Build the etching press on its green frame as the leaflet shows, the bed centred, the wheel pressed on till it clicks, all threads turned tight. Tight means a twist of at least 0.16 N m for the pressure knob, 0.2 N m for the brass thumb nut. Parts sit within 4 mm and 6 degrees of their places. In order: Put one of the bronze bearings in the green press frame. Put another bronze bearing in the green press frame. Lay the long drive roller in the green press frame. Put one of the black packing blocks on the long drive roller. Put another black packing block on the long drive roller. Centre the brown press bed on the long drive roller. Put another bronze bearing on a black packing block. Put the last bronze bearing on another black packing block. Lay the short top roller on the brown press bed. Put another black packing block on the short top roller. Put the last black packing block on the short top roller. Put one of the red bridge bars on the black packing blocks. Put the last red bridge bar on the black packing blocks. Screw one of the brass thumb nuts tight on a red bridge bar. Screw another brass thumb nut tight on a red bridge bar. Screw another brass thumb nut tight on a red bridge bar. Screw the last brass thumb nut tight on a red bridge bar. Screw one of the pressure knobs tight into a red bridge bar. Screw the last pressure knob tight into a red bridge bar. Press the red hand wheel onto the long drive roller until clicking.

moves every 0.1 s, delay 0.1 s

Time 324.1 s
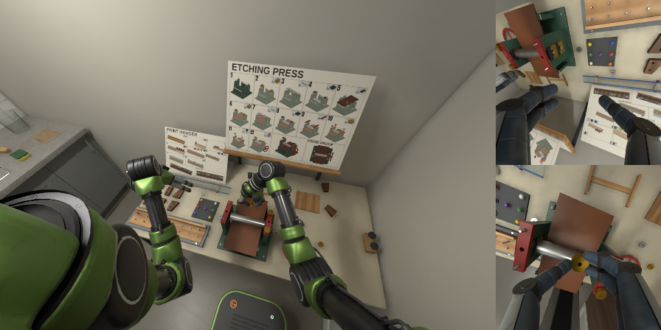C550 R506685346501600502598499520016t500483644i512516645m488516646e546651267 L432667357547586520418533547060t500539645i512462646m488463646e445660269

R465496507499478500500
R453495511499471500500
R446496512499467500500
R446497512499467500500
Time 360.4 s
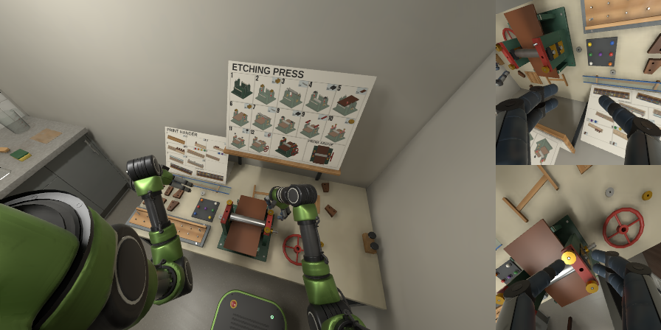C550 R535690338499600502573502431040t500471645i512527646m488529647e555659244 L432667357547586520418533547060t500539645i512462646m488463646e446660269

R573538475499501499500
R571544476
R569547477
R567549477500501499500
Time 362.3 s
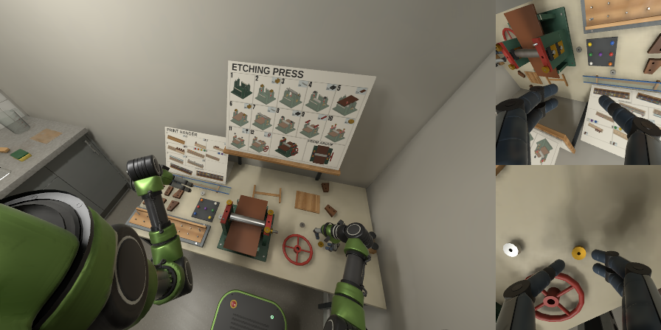C550 R593732319500600500571500430040t500471645i512527646m488529647e562661233 L432667357547586520418533547060t500539645i512462646m488463646e445660269

R501525500
R501523500
R500516499
R500508499
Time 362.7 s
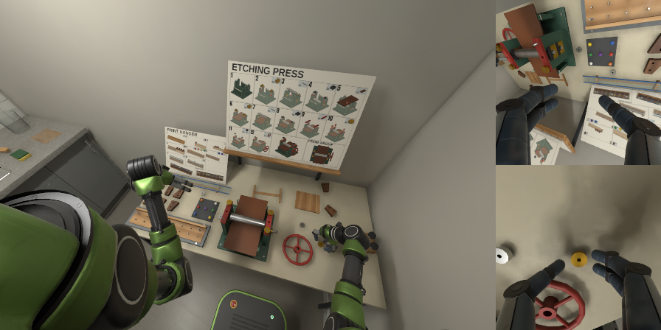C550 R593739319500600500571500430040t500471645i512527646m488529647e563660235 L432667357547586520418533547060t500539645i512462646m488463646e445660270

hold
hold
hold
R500499499500501500500t500508500i500492500m500491499
Rt500511500i500488500m500487499
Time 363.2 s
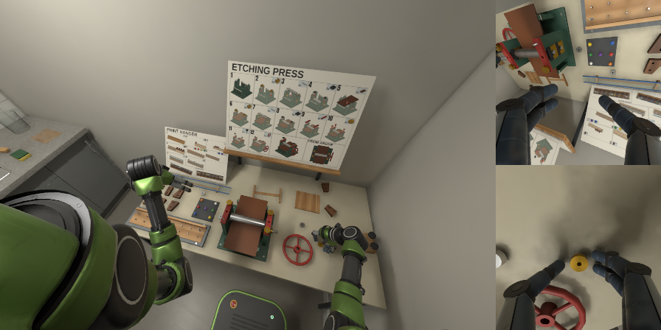C550 R593741319500600500571500430040t500471645i512527646m488529647e563660235 L432667357547586520418533547060t500539645i512462646m488463646e445660270

Rt500511500i500488500m500488500
R500500499t500502500i500498500m500498500
Rt500507497i500495498m500495498
Rt500512495i500491496m500491496
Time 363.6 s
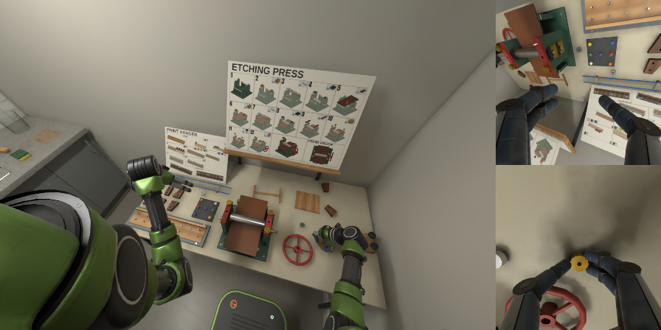C550 R593741319500600500570500429020t500481646i512518647m488518647e563660235 L432667357547586520418533547060t500539645i512462646m488463646e445660269

Rt500514494i500489496m500490496
R500497499t500512496m500490497
R497488498500499500500
R492476497500496500500
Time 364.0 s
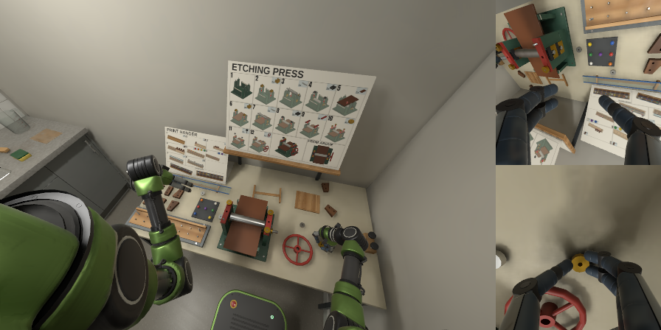C550 R593741319500600500570500429016t500484644i512517646m488517646e563660235 L432667357547586520418533547060t500539645i512462646m488463646e445660269

R478464495500491500500
R462455492499484500500
R445451489499478501500
R436449486498474501500
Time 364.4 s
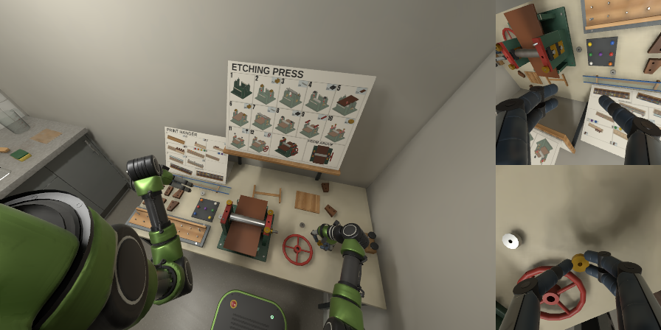C550 R587731318501600500576499435016t500484644i512517646m488517646e560661231 L432667357547586520418533547060t500539645i512462646m488463646e445660269

R430450485498472501500
R429451485498472501500
R427452486498471501500
R427453487498471502500
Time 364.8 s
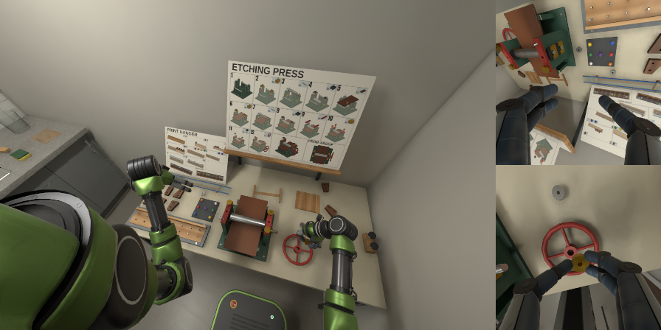C550 R566715314501600498592498460016t500484644i512517646m488517646e557661225 L432667357547586520418533547060t500539645i512462646m488463646e445660270

R425454488498471502500
R424456490498471502500
R421460495499471502500
R420464500500471502500
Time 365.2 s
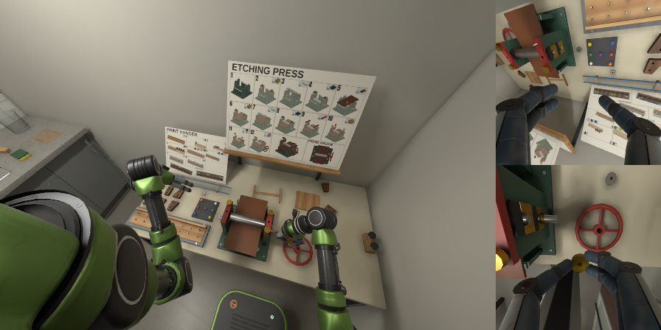C550 R542700311501600497600499492016t500484644i512517646m488517646e557661226 L432667357547586520418533547060t500539645i512462646m488463646e445660270

R418471508501473503500
R417478515501474503500
R417486523502476503500
R418492530503477503500
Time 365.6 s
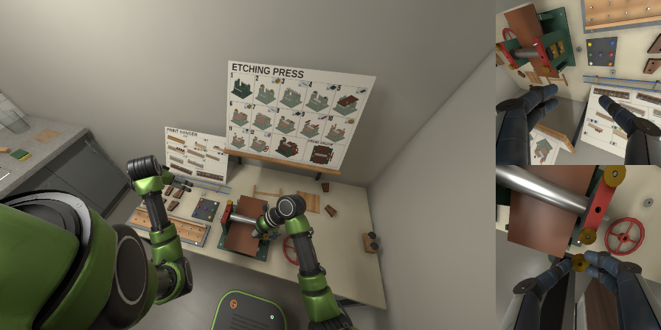C550 R516690312501600498597500522016t500484644i512517646m488517646e554660238 L432667357547586520418533547060t500539645i512462646m488463646e445660270

R420495536503476503500
R423496539503475502500
R432495537502473501500
R443495533501473500500
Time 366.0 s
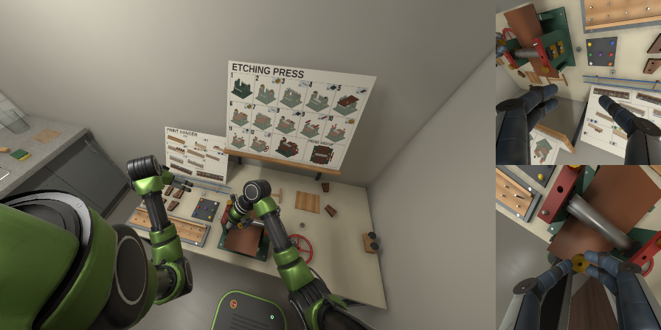C550 R490688323499600500588500548016t500484644i512517646m488517646e543655256 L432667357547586520418533547060t500539645i512462646m488463646e446660269

R460499523500478499500
R476503514499485500500
R490504505
R497502501
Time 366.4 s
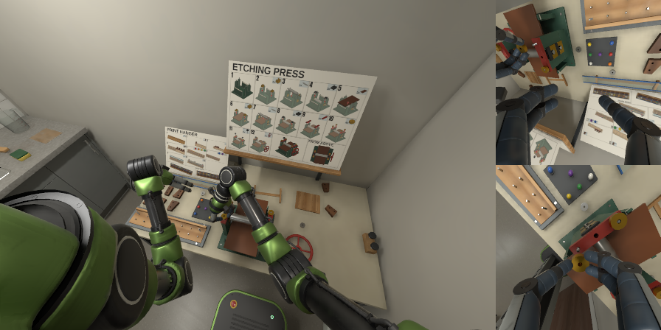C551 R475688332500600500573500569016t500484644i512517646m488517646e531645270 L433667357547586520418533547060t500539645i512462646m488463646e446660269

hold
hold
hold
hold
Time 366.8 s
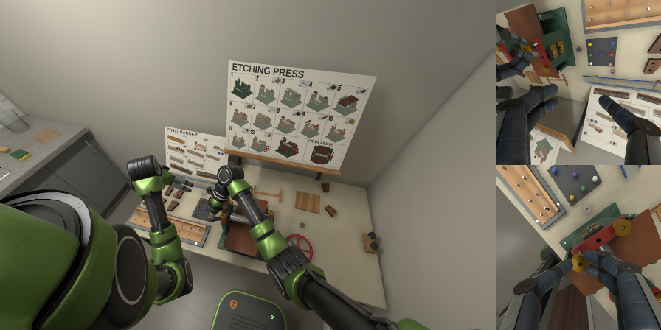C550 R473689333500600500571500571016t500484644i512517646m488517646e530644272 L432667357547586520418533547060t500539645i512462646m488463646e446660269

hold
hold
hold
hold
hold
